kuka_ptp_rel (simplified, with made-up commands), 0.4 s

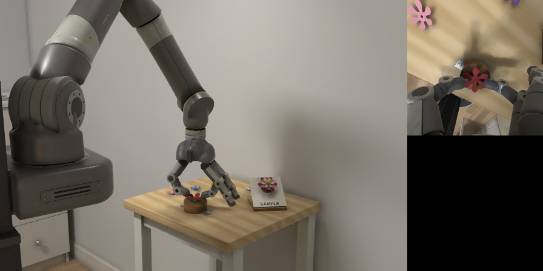R joints -39 41 -24 114 -139 -37 -126, 525 155 42, 0 0 -100, 62 -79 0, 35, tips 0 -31 158, 30 114 165, 0 28 160, -30 114 165. Torso joints 740. Base. Camera -236 -923 500, 58 79 -20, 81 -59 0

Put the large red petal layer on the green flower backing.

GRIP(48.0)
SET_thumb({thumb_x 0.0, thumb_y -2.2, thumb_z -0.2})
SET_index({index_x 0.0, index_y 3.4, index_z -2.5})
SET_middle({middle_x 0.0, middle_y 2.7, middle_z -0.1})
SET_ring({ring_x 0.0, ring_y 3.4, ring_z -2.5})
